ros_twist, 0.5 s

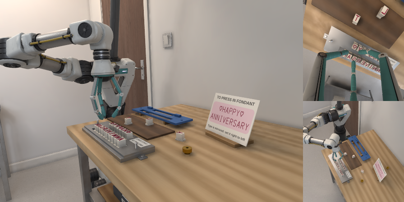R 560 -245 77, 3 -2 -100, 100 0 3, 38, tips 0 -26 200, 22 13 200, -22 13 199. Camera 1302 -502 268, -84 52 -19, 53 85 -4

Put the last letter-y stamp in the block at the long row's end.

twist: {linear: {x: 0.200, y: 0.156, z: 0.003}, angular: {x: -0.14, y: -0.03, z: -0.20}}
gripper: {position: 0.038}
thumb: {thumb_x: 0.000, thumb_y: 0.000, thumb_z: 0.000}
index: {index_x: 0.000, index_y: 0.000, index_z: 0.000}
middle: {middle_x: 0.000, middle_y: 0.000, middle_z: 0.000}
